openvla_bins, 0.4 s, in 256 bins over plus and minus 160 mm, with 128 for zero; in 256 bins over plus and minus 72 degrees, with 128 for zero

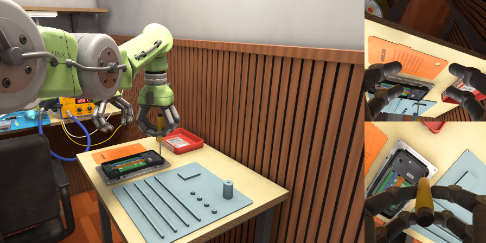R -69 39 758, 0 94 34, 95 10 -28, 11, tips 19 -14 130, 18 13 131, -18 6 130, -18 -6 130. L -223 16 922, 35 94 6, 60 -27 75, 60, tips 18 38 138, 18 -38 139, -18 -39 139, -18 38 139. Base. Camera 1218, 0 -94 -34

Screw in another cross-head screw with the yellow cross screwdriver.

128 128 128 128 125 127 0 128 128 128 128 128 128 128 128 128 128 128 128 128 128 128 128 128 128 122 128 128 128 128 128 128 128 128 128 128 128 128 128 128 128
